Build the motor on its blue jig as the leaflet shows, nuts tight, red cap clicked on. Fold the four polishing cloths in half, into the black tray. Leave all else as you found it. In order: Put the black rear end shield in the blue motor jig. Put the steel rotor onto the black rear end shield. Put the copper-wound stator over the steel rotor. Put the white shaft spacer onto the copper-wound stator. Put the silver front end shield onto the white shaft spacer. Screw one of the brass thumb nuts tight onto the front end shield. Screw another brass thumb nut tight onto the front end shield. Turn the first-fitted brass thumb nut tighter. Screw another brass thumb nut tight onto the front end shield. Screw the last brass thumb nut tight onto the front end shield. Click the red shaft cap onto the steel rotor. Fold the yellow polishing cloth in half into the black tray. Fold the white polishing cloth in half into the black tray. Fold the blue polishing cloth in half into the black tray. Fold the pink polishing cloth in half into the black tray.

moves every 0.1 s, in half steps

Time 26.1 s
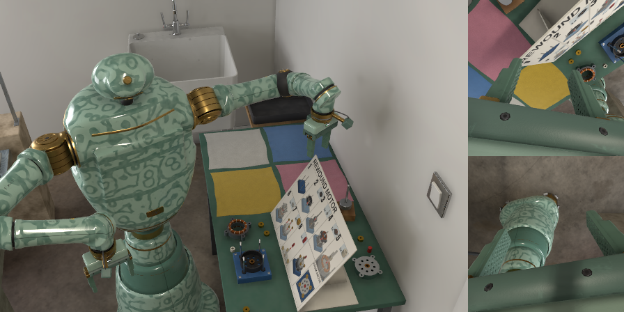C540 R408792460501600500413500450097e338720448 L563753556499600499428499431055e539727617

L589516545501492496500
L589520545501494496495
L586528540500496498500
L583538536500498498495
L568552527
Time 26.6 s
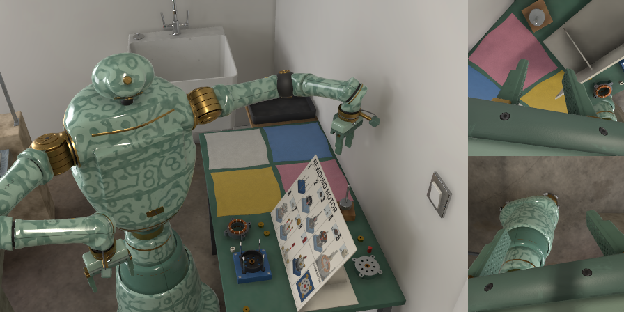C540 R408792460501600500413500450097e338720448 L585761567499600500430499428045e539728618

L551566520501500496495
L533582510e502500502
L522590504500500498495e502496502
L514574503e502496502
L508552501
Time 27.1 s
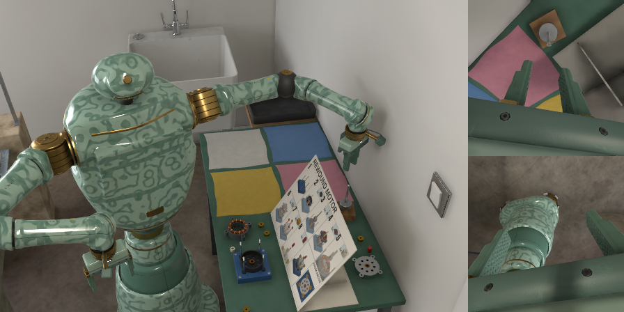C540 R408792460500600500413500450097e339720448 L592782569499600501431500428035e539727617

L504526499
hold
hold
hold
hold
L500514498
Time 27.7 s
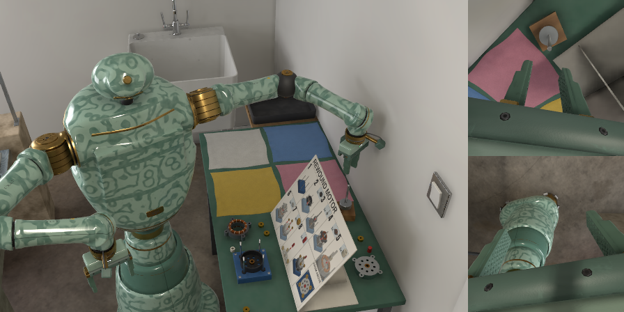C540 R408792460500600500413500450097e339720448 L593784569500600500431500428035e539727617

L501532496500500500497
L501548496
L503558494
L503566496
L501566496498500500497
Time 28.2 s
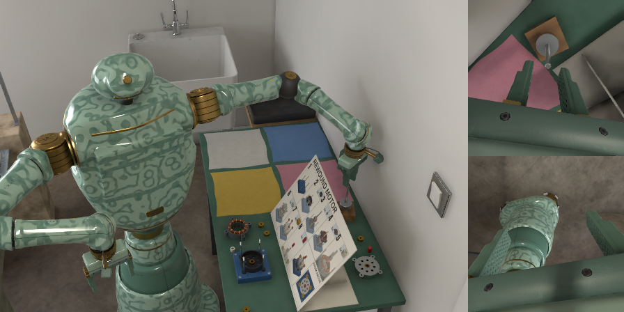C540 R408792460500600500413500450097e339720448 L593799568500600501431500428029e540726614

L500564498
L500562500
L498550502e507506483
L498532502e502510488
L500514500
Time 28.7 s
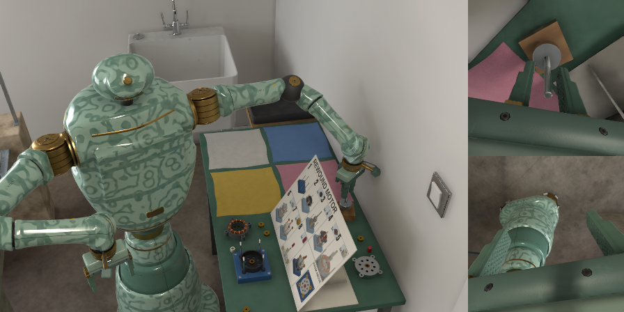C540 R408792460500600500413500450097e338720448 L593812568500600500430500428029e542727609

L500504500
hold
hold
L498498500500500500487
L498498498500500500471
hold
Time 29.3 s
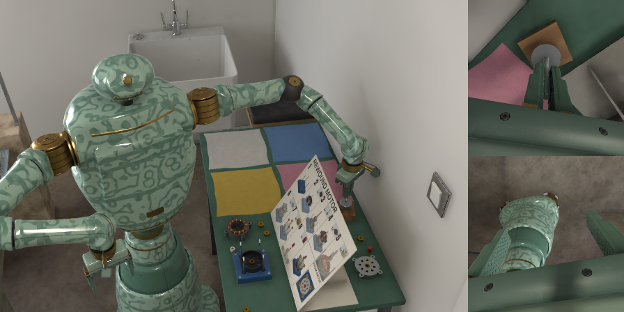C540 R408792460500600500413500450097e338720448 L593812567500600500430500428007e543727609

hold
L500500500
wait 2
L500494500
L500486500
L500478500
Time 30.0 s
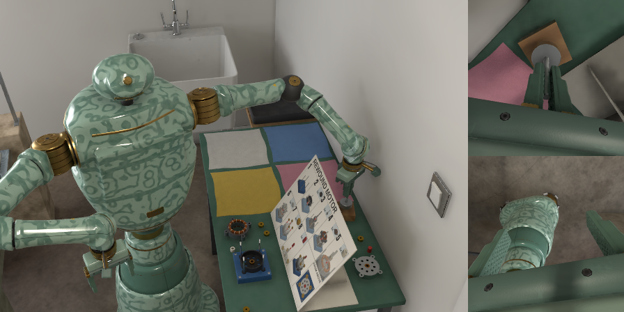C540 R408792460500600500413500450097e338720448 L593811567500600500431500428008e542727609

L500472500
L500470500
L500470500
L500472502
L498474502
